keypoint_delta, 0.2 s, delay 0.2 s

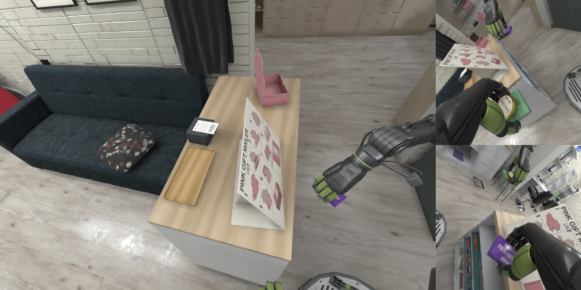R 283 636 302, -10 98 15, -84 0 -54, 45, tips 15 15 124, 21 75 125, 4 75 126, -12 73 121, -28 71 109. L 56 643 0, -10 100 2, -31 -1 -95, 55, tips 16 -10 124, 21 -81 126, 4 -80 125, -13 -80 122, -28 -77 109. Base. Camera 761, -10 75 65, 99 13 0

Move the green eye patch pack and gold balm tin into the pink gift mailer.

R500500500488500493513500509t500510499i500496499m500495499l500500500 L500500500505499515496499487t500489499i500505500m500504499r500501500l500500500 B502427526
